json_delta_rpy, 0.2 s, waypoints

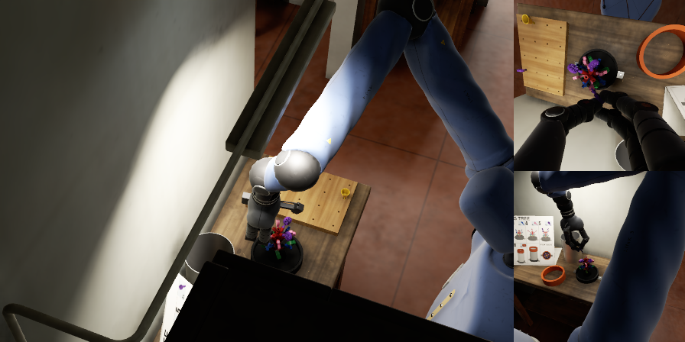R 590 84 160, 12 -16 -98, -26 95 -19, 0, tips 0 -6 174, 15 9 177, -15 3 175. Camera 109 1013 1655, 30 -56 -78, -87 -49 2

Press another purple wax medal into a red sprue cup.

{"arm": {"position": {"x": -1.2, "y": 10.6, "z": -13.0}, "rotation": {"roll": -0.5, "pitch": -0.7, "yaw": -0.5}, "thumb": {"thumb_x": 0.0, "thumb_y": 21.5, "thumb_z": -12.6}, "index": {"index_x": 0.0, "index_y": -21.5, "index_z": -10.7}, "middle": {"middle_x": 0.0, "middle_y": -14.0, "middle_z": -7.5}}}
